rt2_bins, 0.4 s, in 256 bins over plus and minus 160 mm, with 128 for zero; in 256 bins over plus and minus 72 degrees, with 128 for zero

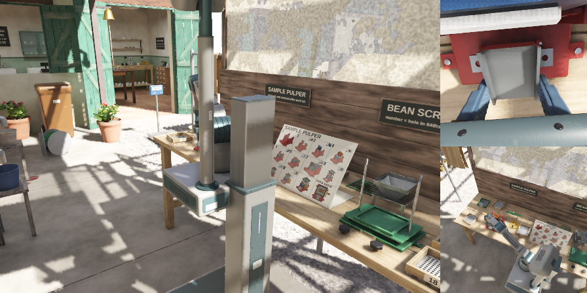R 649 -269 62, 0 -6 -100, -100 -1 0, 55. Base. Camera -954 702 652, 78 -54 -31, -57 -82 0

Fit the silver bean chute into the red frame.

0 128 128 124 128 128 128 150 128 128 128
